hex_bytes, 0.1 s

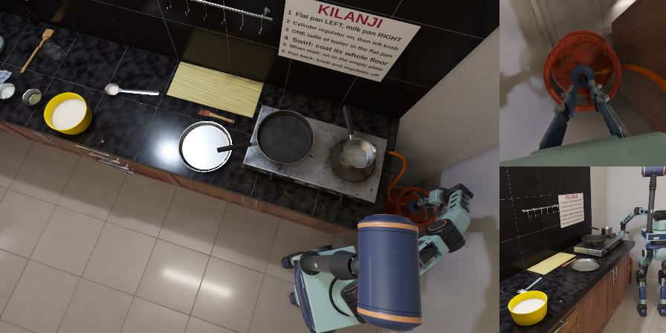R 890 1548 265, 0 100 2, -96 0 28, 28. Base. Camera 2244, 0 96 29, 100 0 0

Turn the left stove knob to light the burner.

8308016A58087D3841D06800800800
